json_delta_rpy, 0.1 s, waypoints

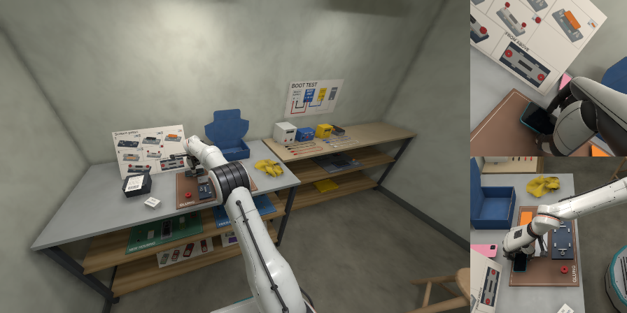R 870 196 33, -1 0 -100, 100 6 -1, 31, tips 21 30 176, 21 104 178, 9 61 95, -14 58 85, -30 57 77. Camera 29 135 677, 81 -21 -55, -25 -97 0

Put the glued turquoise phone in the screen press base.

{"arm": {"position": {"x": 0.6, "y": -0.2, "z": -0.9}, "rotation": {"roll": 0.1, "pitch": 0.1, "yaw": -0.1}, "grip": 0.12, "thumb": {"thumb_x": 1.0, "thumb_y": 13.6, "thumb_z": -2.1}, "index": {"index_x": 1.4, "index_y": -13.1, "index_z": -2.7}, "middle": {"middle_x": 0.1, "middle_y": -0.1, "middle_z": -2.9}, "ring": {"ring_x": -0.1, "ring_y": 0.6, "ring_z": -2.9}, "little": {"little_x": 0.2, "little_y": 0.6, "little_z": -2.2}}}
